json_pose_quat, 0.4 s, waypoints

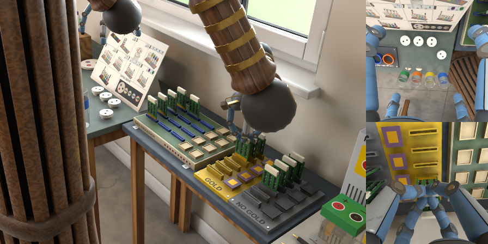R 528 -293 92, 0 2 -100, 92 38 1, 7, tips 0 -13 175, 11 -4 175, -3 13 177, -13 4 176. L 597 346 297, 3 2 -100, 49 -87 0, 195, tips 0 110 179, 110 0 179, 0 -110 179, -110 0 179. Base. Camera -545 -709 791, 74 45 -50, 55 -84 5
{"right": {"position": [0.528, -0.293, 0.092], "rotation": [0.007, -0.556, -0.831, -0.008], "gripper": 0.007, "thumb": [0.000, -0.013, 0.175], "index": [0.011, -0.004, 0.175], "middle": [-0.003, 0.013, 0.177], "ring": [-0.013, 0.004, 0.176]}, "left": {"position": [0.597, 0.346, 0.297], "rotation": [0.004, -0.968, -0.251, -0.017], "gripper": 0.195, "thumb": [0.000, 0.110, 0.179], "index": [0.110, 0.000, 0.179], "middle": [0.000, -0.110, 0.179], "ring": [-0.110, 0.000, 0.179]}, "base": [0.000, 0.000, 0.000]}

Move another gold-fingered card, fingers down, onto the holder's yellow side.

{"right": {"position": [0.528, -0.293, 0.078], "gripper": 0.000, "thumb": [-0.004, 0.017, 0.151], "index": [-0.028, 0.018, 0.138], "middle": [0.004, -0.032, 0.135], "ring": [0.033, -0.016, 0.130]}}
